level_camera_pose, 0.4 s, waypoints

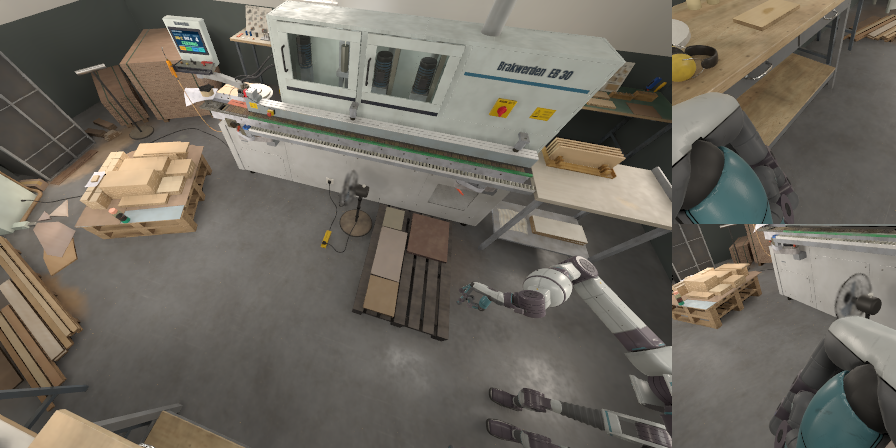R 591 1057 255, -61 74 -27, -38 2 93, 0, tips 29 54 100, 26 59 154, 9 55 93. L 418 1057 -240, -14 87 47, 84 -15 52, 0, tips 30 -55 100, 26 -60 154, 9 -55 93. Base. Camera 2154, 1 84 54, 100 -1 0
R648764314439574473462502593000t500500500i500500500m500500500 L605764190486587547584485552000t500500500i500500500m500500500 B500500500

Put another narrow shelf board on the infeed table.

L604764190i500501500 B610499499
